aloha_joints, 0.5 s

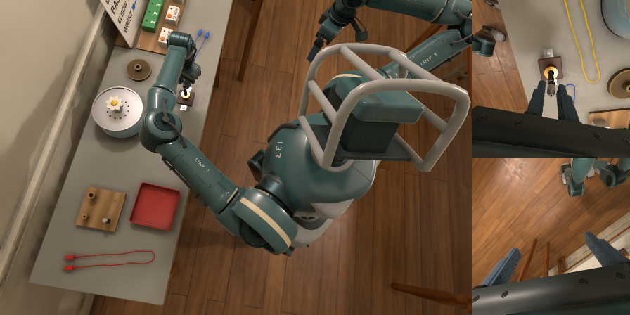R joints 34 129 -11 135 132 -85 28, 233 -345 300, 0 0 -100, 0 100 0, 110. L joints 99 1 -111 63 -72 76 158, 529 -23 119, 1 0 -100, 99 16 1, 20. Torso joints 354. Base. Camera 117 338 1026, 10 -29 -95, -75 -65 12
[1.734, 0.019, -1.935, 1.102, -1.260, 1.327, 2.752, 0.19, 0.585, 2.248, -0.198, 2.362, 2.297, -1.490, 0.488, 1.00, 0.354, 0.000, 0.000, 0.000]

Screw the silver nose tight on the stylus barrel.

[1.745, 0.014, -1.958, 1.102, -1.237, 1.312, 2.731, 0.00, 0.585, 2.247, -0.200, 2.364, 2.295, -1.488, 0.489, 1.00, 0.355, 0.000, 0.000, 0.000]
